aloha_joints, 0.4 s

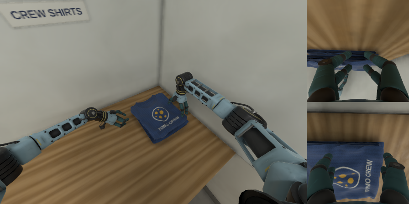R joints 62 29 -58 61 -120 92 -1, 589 -239 114, 0 0 -100, -89 -45 0, 112, tips 18 -66 131, 19 66 132, -19 66 131, -19 -66 131. L joints 58 42 -81 76 -74 37 39, 579 117 69, 30 -64 -71, 90 44 -2, 27, tips 19 21 131, 19 -22 131, -19 -22 131, -19 21 131. Torso joints 756. Base. Camera 135 -11 658, 69 -10 -71, -14 -99 0
[1.009, 0.738, -1.411, 1.325, -1.295, 0.640, 0.677, 0.24, 0.019, 0.021, 0.131, 0.019, -0.022, 0.131, -0.019, -0.022, 0.131, -0.019, 0.021, 0.131, 1.082, 0.501, -1.021, 1.072, -2.088, 1.603, -0.023, 1.00, 0.018, -0.066, 0.131, 0.019, 0.066, 0.132, -0.019, 0.066, 0.131, -0.019, -0.066, 0.131, 0.756, 0.000, 0.000, 0.000]

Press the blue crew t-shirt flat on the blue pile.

[1.021, 0.662, -1.401, 1.227, -1.281, 0.660, 0.649, 0.26, 0.019, 0.022, 0.131, 0.019, -0.023, 0.131, -0.019, -0.023, 0.131, -0.019, 0.023, 0.131, 1.082, 0.501, -1.021, 1.072, -2.088, 1.603, -0.023, 1.00, 0.018, -0.066, 0.131, 0.019, 0.066, 0.132, -0.019, 0.066, 0.132, -0.019, -0.066, 0.132, 0.756, 0.000, 0.000, -0.001]
